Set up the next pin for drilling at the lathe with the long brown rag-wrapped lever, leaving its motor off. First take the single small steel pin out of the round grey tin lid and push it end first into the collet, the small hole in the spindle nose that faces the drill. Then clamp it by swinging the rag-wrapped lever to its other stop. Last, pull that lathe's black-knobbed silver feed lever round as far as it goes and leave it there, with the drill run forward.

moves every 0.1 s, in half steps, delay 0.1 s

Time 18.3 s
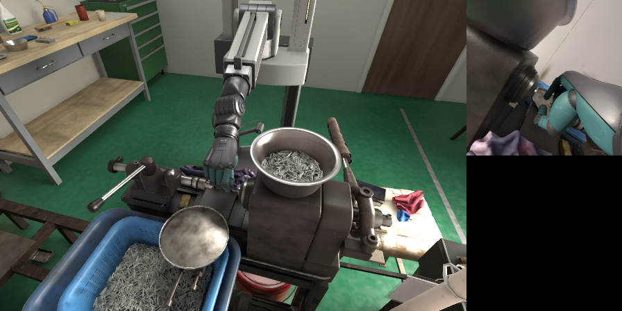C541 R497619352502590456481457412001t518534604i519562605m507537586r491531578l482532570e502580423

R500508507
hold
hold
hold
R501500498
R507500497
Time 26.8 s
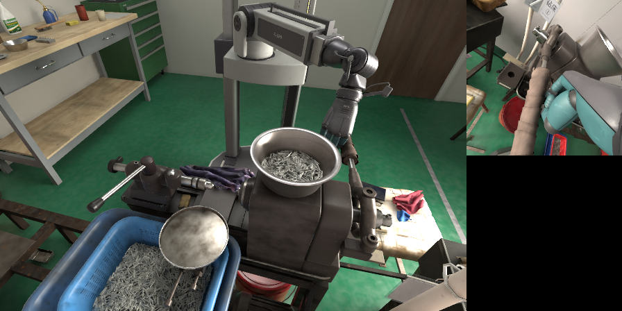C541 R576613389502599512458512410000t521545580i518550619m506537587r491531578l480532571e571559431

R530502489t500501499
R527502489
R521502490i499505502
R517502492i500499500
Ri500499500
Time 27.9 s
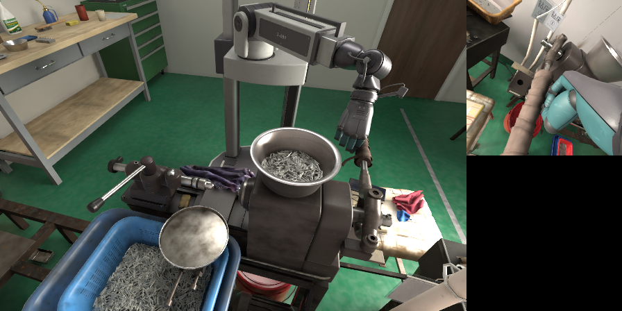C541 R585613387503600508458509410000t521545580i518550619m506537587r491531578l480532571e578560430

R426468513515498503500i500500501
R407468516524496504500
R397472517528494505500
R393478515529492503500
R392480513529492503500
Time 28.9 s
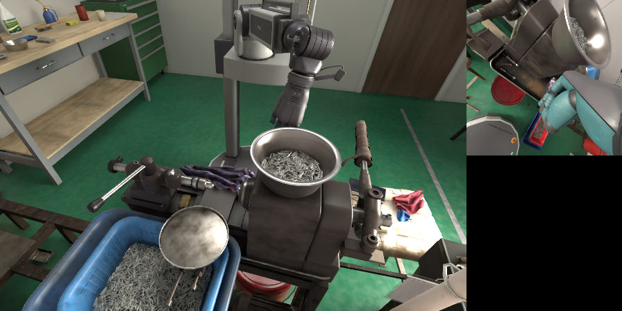C541 R536600393497591542467539414000t521545580i518550619m506537587r491531578l480532571e538546421

R393472480490490490500
R394470478485490490500
R395472477481490492500
R395474472477490494500
R403476458479488498500
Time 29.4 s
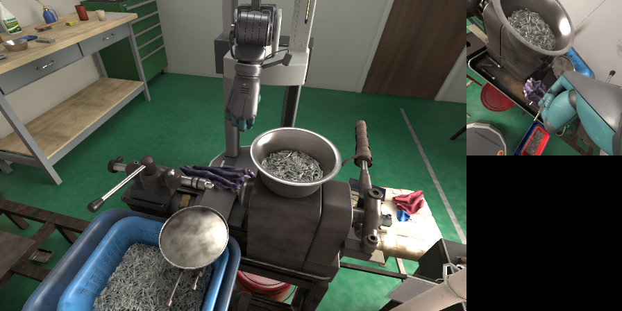C541 R508592387503594533480533408000t521545580i518550619m506537587r491531578l480532571e511540421

R411478442482488502500
R418480432484490506500
R420482429484490506500
R421484427484488506500
R421484427483488508500
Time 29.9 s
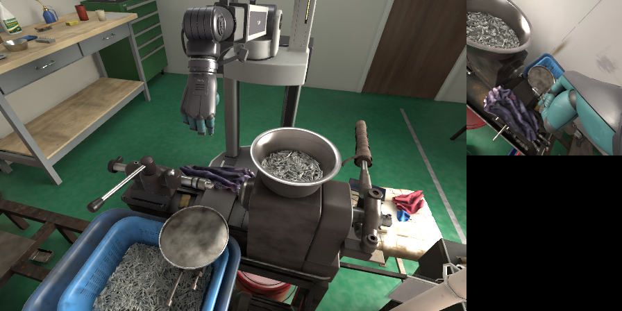C541 R484586371500599517490517402000t521545580i518550619m506537587r491531578l480532571e490536414

R422482425483490508500
R424484427483490508500
R425494425486490507500
R425506422490490508500
R426516421494490508500
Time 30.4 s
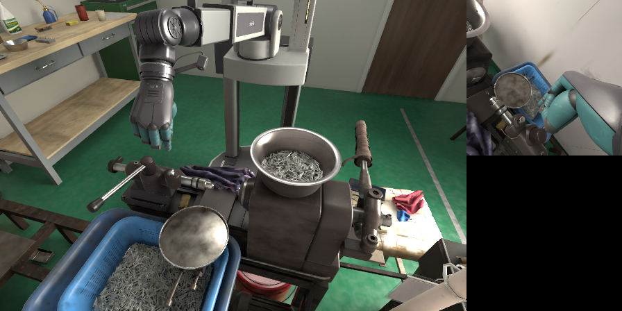C541 R463582350493600502500502400000t521545580i518550619m506537587r491531578l480532571e472535400

R429524423499490509500
R438540434500492507500
R451554452499494504500
R470558473
R487548491
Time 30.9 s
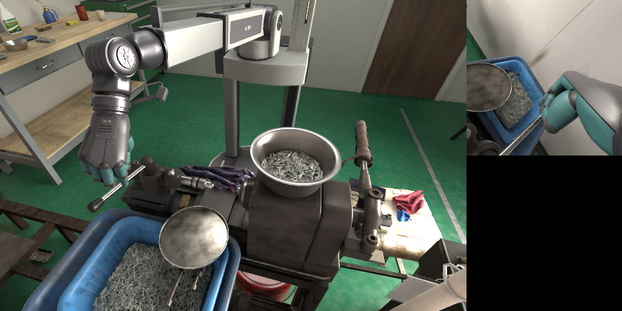C541 R445590332487599499508501400000t521545580i518550619m506537587r491531578l480532571e455542382

R496528499499500502500
R500510500
hold
hold
R500500500
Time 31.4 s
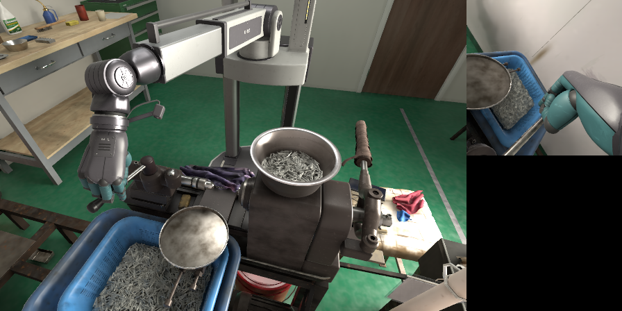C541 R443597331486599499509500400000t521545580i518550619m506537587r491531578l480532571e454548381

hold
R500500500
hold
R500500500
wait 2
R476502508500494500500
R453504516500486500500
R437504525500478500500
R433502534500470500500
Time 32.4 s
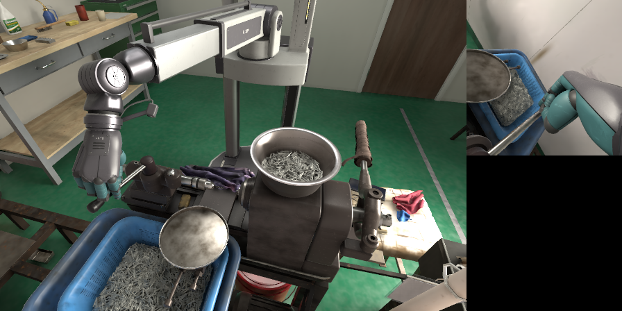C541 R438598333486599498514500401000t521545580i518550619m506537587r491531578l480532571e449549383

R432500546500466500500
R436500558500464500500
R447500568500462500500
R458500573503462499500
R470500579503462499500
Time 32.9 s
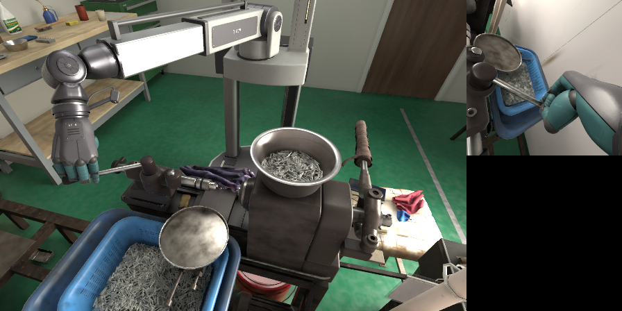C541 R422598346487599493544500410000t521545580i518551620m506537587r491531578l480532571e427549393

R483498582500464500500
R495498582500466500500i500498499
R507500575503466499500
R515502563503470499500i500497499
R518502556503474499500t499500500i500498500
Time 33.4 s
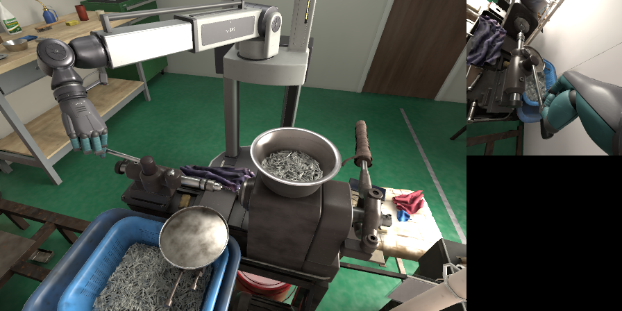C541 R418597367490599489571500430000t522545580i517553620m506537587r491531578l480532571e417549408

R520506542503478499500i500497499
R517504531501484498500i501496499
R514502522501488498500i501496498
R511500512503492499500i501495498
Ri500497499
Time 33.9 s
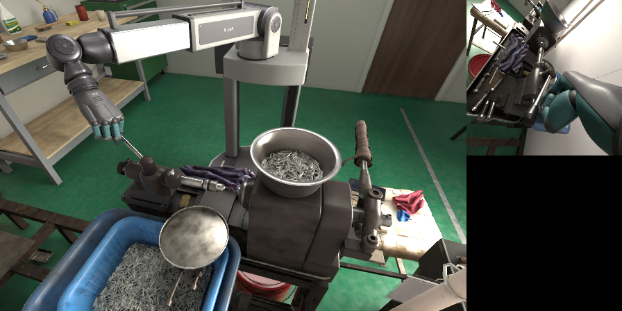C541 R423598378492599488583500444000t521545580i518549619m506537587r491531578l480532571e419549414

R502500501i499500500
Ri499500500
hold
hold
R502500501500498500500i500501500
R503500502
